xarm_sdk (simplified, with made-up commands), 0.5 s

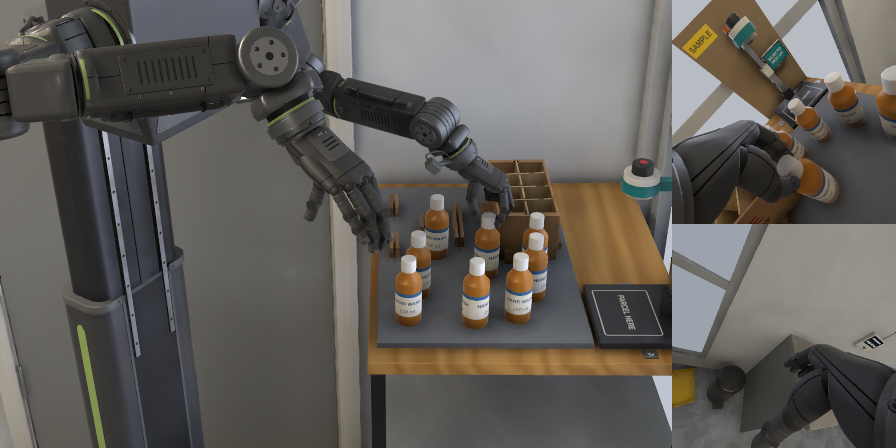R 524 -216 469, 0 0 -100, 100 0 0, 81, tips 13 -10 103, 18 89 104, 3 90 105, -11 90 102, -24 88 86. L 382 425 129, 2 1 -100, -93 -37 -2, 18, tips 13 -24 104, 20 -55 106, 5 -53 105, -8 -34 53, -18 -33 48. Base. Camera 1107 -1042 1044, -51 70 -49, 82 57 -3
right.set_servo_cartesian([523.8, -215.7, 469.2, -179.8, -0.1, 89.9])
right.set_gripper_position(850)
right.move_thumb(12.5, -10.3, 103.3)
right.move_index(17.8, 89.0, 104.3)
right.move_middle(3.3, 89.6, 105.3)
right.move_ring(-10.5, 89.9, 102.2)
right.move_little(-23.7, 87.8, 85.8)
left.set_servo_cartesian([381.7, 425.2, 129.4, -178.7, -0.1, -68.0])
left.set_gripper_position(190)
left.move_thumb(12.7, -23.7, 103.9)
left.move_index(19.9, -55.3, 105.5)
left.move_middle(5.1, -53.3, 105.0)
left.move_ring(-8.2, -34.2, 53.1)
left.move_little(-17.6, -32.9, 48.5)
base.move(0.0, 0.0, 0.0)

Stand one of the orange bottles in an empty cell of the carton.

right.set_servo_cartesian([524.0, -215.4, 469.2, -179.9, -0.1, 89.9])
left.set_servo_cartesian([372.5, 427.9, 179.9, -178.4, 0.2, -67.5])
left.set_gripper_position(32)
left.move_thumb(13.7, -39.7, 99.9)
left.move_index(18.3, -45.5, 102.7)
left.move_middle(5.1, -46.4, 102.7)
left.move_ring(-8.2, -34.1, 50.2)
left.move_little(-17.3, -32.9, 45.4)
